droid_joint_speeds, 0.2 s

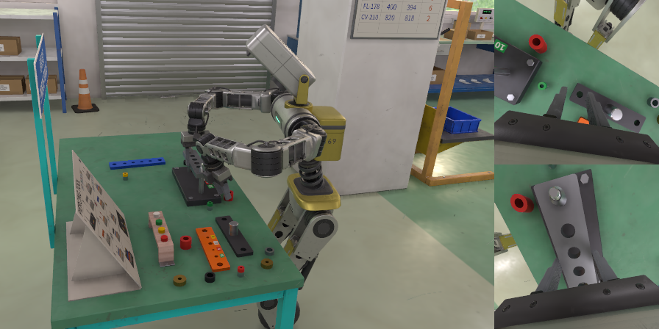R joints 83 31 -82 107 -94 96 -25, 406 -85 113, 0 0 -100, 98 18 0, 55. L joints 100 53 -106 118 -68 81 -93, 322 171 104, -31 -16 -94, -45 89 0, 36. Torso joints 416. Base. Camera 505 1632 861, -16 -90 -40, -99 15 6

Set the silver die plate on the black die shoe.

[-0.26, 0.01, -0.18, -0.01, -0.30, -0.24, -0.02, 0.60, 0.00, 0.00, 0.00, 0.00, 0.00, 0.00, 0.00, 0.67, 0.000, 0.000, 0.000, 0.00]
